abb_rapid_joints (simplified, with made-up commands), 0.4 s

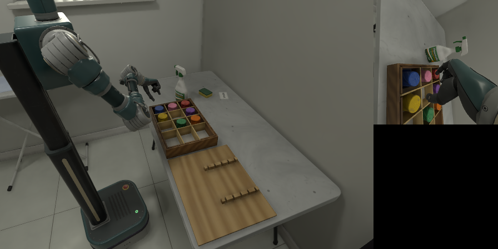R joints 29 6 -71 101 -13 -86 27, 452 119 178, 29 -37 -88, 81 59 2, 39, tips 15 10 124, 15 84 125, 6 43 74, -10 41 66, -21 39 60. Torso joints 833. Base. Camera 47 -879 815, 41 66 -63, 85 -53 0
MoveAbsJ [29.0,6.4,-71.3,101.1,-13.3,-86.2,26.7], v10, fine, tool0;
g_MoveTo 38.8;
Set_thumb [15.0,9.8,124.5];
Set_index [15.0,83.9,125.4];
Set_middle [6.4,43.3,74.1];
Set_ring [-9.7,40.7,65.5];
Set_little [-21.5,39.2,59.6];
Set_torso [832.8];
Set_base [0.0,0.0,0.0];

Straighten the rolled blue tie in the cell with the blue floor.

MoveAbsJ [29.6,6.8,-69.9,107.7,-12.2,-92.6,24.1], v100, fine, tool0;
g_MoveTo 39.0;
Set_thumb [15.2,10.0,124.4];
Set_index [15.0,83.3,125.3];
Set_middle [6.4,43.3,73.8];
Set_ring [-9.7,40.7,65.1];
Set_little [-21.2,39.2,59.3];
Set_base [0.0,0.1,0.0];
